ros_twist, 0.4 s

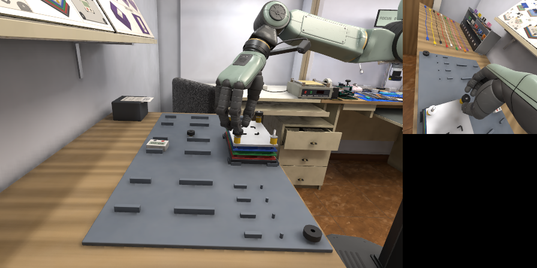R 557 181 113, 0 1 -100, 58 81 0, 27, tips 19 33 149, 31 79 150, 8 80 150, -13 48 79. Base. Camera 569 716 281, 14 -92 -36, -99 -16 3

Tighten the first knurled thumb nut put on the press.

twist: {linear: {x: -0.056, y: -0.157, z: 0.063}, angular: {x: -0.01, y: -0.01, z: 0.40}}
gripper: {position: 0.036}
thumb: {thumb_x: 0.001, thumb_y: -0.011, thumb_z: 0.000}
index: {index_x: -0.001, index_y: 0.010, index_z: 0.000}
middle: {middle_x: 0.000, middle_y: 0.010, middle_z: -0.003}
ring: {ring_x: 0.000, ring_y: 0.000, ring_z: 0.000}
cmd_vel: {linear: {x: 0.000, y: 0.000}, angular: {z: 0.000}}
